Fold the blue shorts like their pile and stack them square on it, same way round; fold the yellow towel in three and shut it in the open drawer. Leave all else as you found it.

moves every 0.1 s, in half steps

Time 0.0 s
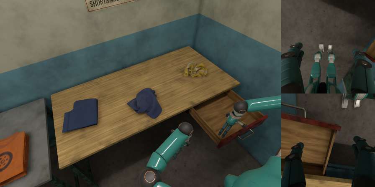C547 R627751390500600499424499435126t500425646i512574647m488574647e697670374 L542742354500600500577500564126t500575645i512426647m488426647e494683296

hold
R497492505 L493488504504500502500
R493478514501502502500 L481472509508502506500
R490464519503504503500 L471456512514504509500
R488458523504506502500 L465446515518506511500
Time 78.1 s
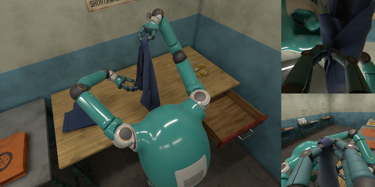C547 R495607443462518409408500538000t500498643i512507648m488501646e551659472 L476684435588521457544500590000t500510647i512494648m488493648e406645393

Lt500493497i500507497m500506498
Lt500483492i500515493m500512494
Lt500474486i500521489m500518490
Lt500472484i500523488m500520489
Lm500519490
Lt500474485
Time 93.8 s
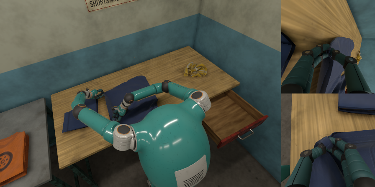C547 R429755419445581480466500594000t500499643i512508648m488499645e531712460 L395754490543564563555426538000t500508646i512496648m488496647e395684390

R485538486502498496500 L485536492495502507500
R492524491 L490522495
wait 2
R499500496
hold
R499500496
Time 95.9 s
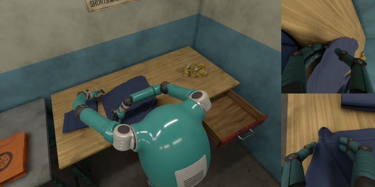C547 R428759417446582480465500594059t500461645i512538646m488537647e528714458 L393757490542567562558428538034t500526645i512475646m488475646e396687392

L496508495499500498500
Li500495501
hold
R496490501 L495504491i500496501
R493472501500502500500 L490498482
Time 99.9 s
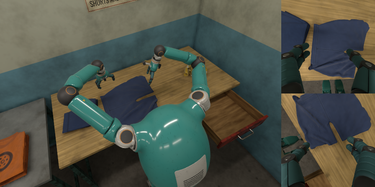C547 R500696469469595499501501600099t500442646i512557646m488557647e584675475 L420698465496594534588487545098t500558645i512443647m488443647e404631374

R550480533502506496500 L535476488495502510500e521478506
R549482532500506494500 L532478488494502508500e514488507
R545484530 L531478489494502508500e509494508
R541484528500504497500 L528480489495502507500
R539484527502506496500 L526480490495502507500
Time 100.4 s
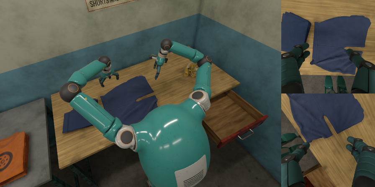C547 R514691479472596502506500600099t500442646i512557646m488557647e594672472 L429691461489595529590497543098t500558645i512443647m488443647e408627375

R535486522 L525482492497500505500
R520492514500502497500 L514490495498500504500
hold
hold
hold
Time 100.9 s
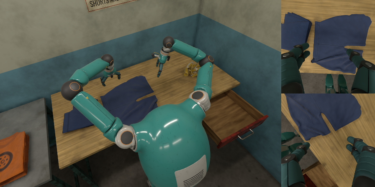C547 R517689481474597502508500600099t500442646i512557646m488557647e596670471 L432690460486595528590500543098t500558645i512443647m488443647e410625376

R499510490500498500500t500506500i500495500m500496500 L499508493499492498500t500495500i500504500m500504500
R500518482500496497500t500514500i500487500m500488500 L497518484499484496500t500487500i500512500m500512500
R500522479500494497500 L494524478499480496500t500488500i500512500
R496524477500492497500t500508500i500487500m500488500 L493526477498480494500i500512500m500512500e486510493
R496528474502492496500t500503500i500488500m500488500 L496528477498478494500t500496500i500512500m500512500e482516494
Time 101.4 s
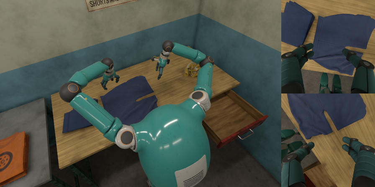C547 R517694476476597501503499600072t500454646i512543646m488544647e597672471 L431695455486596525582498557074t500546646i512456647m488455647e409626374

R498530473500492494500t500502500i500488500m500488500 L496528474498476494500t500497500i500512500m500512500e483514493
R499530472499490496500t500505500i500495500m500495500 L495530473498474494500t500495500i500511500m500511500
R498530470500490497500t500507500i500495500m500495500 L495530473498472494500t500493500i500505500m500505500
R498534467502490496500i500499500m500499500 L495534470498470494500t500489500i500504500m500504500
R498536467500490494500t500505499i500494499m500494499 L494536468498470494500t500495499i500505499m500505499
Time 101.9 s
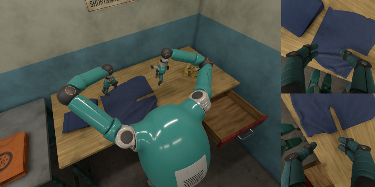C547 R517703468480598500494498600057t500461646i512534646m488535647e597675472 L429704448485597519564495576053t500537646i512467647m488467647e405628372

R498536467500490494500t500503500i500499500m500498500 L492536467498470494500t500498500i500502500m500502500
R497536466500490494500t500506499i500496499m500496499 L492538467496468493500t500497500i500503500m500503500e478522490
R498538464500490494500t500514498i500491499m500490499e493508504 L492538467498468491500t500488498i500507499m500507499
R497540463500488494500t500502500i500499500m500498500 L491538465498468491500t500498500i500501500m500501500
R497536463500488494500i500503501m500503501 L491536465498468494500t500500501i500497500m500498500
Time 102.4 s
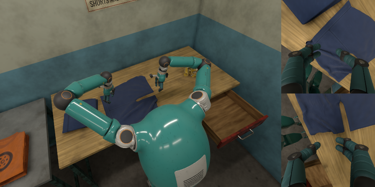C547 R516713459485599500485498599039t500471644i512527645m488527646e594678473 L427713439487598513541493591039t500529644i512473646m488473646e400633369

R498538464500490494500 L492538467498468494500t500504501
R498540464500490494500 L492540467496466493500
R495538464500488494500 L491540465496466493500
R495536464500488494500 L493538464498468491500
R498538464502490496500 L493538464498468491500
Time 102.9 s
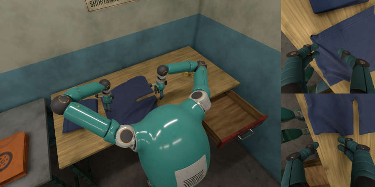C547 R515724448491600499474498596050t500466645i512533647m488533647e589683474 L425725429491599507508494600047t500533645i512468646m488469646e397636365

R498538464502490496500 L492536467498470494500e481524485
R498536467500490494500 L492536470498470494500e483524486
R497534469500490494500 L492534470498470494500e485522486
R497532469500490494500 L493532471498472494500
R498530470500492497500 L493530471498474494500
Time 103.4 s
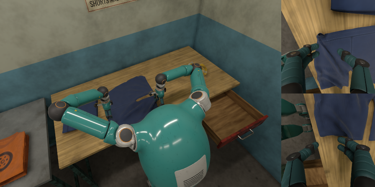C547 R515734440496600500465499594050t500466645i512533647m488533647e582689476 L423734420495600503479496598047t500533645i512468646m488469646e392642361

R499528472500492497500 L493530474498476494500e482526479
R499528474502492496500 L495528476498476494500
R499526477500492494500 L493526477499478496500
R499524477500494497500 L494522478499480496500
R499520480500494497500 L497520481497484497500
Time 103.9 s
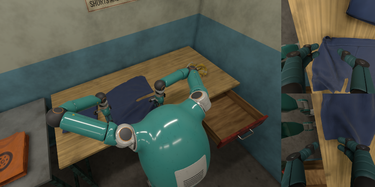C547 R515741433499600500459499591050t500466645i512533647m488533647e576695476 L422741414500600501460499591047t500533645i512468646m488469646e389647356

R499512487 L498512489499490498500
hold
hold
hold
R494510500t500501500i500499500m500499500 L501512502t500498500i500501500m500501500
R487522498t500507499i500495499m500494499 L503522500t500490498i500507499m500507499
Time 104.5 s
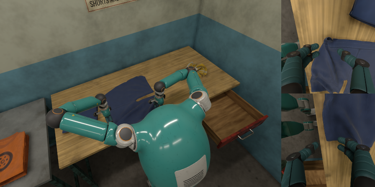C547 R514742432500600500458500591050t500466645i512533647m488533647e574696475 L422743413500600501457500590047t500533645i512468646m488469646e388648356

R485530495t500503500i500497500m500496500 L503530500t500497500i500502500m500502500
R482530494t500506499i500495499m500495499 L503532500t500489498i500509499m500508499
R482534494t500513497i500489498m500489498 L504536499t500502501i500500501m500499501e493522514
R481536493t500503500i500498500m500497500 L506536500t500503501e494528518
R481538493t500497501i500502501m500502501 L503538500
